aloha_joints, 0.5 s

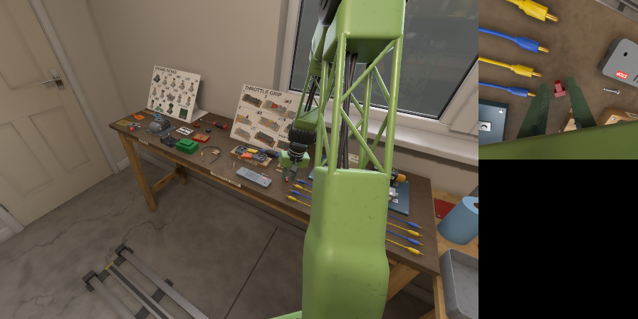R joints 18 31 128 13 22 160, 639 -167 15, 2 9 -100, 19 98 9, 29. Torso joints 578. Head -12 38. Camera 25 177 652, 77 -16 -61, -21 -98 0
[0.317, 0.536, 2.231, 0.233, 0.392, 2.798, 0.28, 0.578, -0.209, 0.662]

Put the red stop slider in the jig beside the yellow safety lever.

[0.315, 0.558, 2.239, 0.252, 0.361, 2.785, 0.06, 0.578, -0.211, 0.661]
